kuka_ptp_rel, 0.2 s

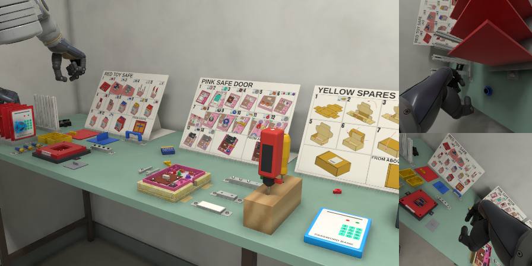R joints 82 96 -76 128 79 -69 42, 400 -241 293, 0 0 -100, 99 17 0, 4, tips 18 33 106, 18 61 108, 6 44 74, -10 40 66, -21 39 59. L joints 24 35 23 72 24 -82 -102, 557 454 83, 32 33 -88, -67 74 3, 16, tips 17 -25 107, 17 -69 108, 7 -44 74, -10 -40 66, -21 -39 60. Torso joints 621. Base. Camera -252 -1197 428, 78 56 -27, 58 -82 -1

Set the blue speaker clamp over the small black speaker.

R: GRIP(4.5)
L: PTP_REL {A1 0.13, A2 -1.11, A3 0.13, A4 -2.01, A5 0.68, A6 2.56, A7 -1.63}
L: GRIP(16.6)
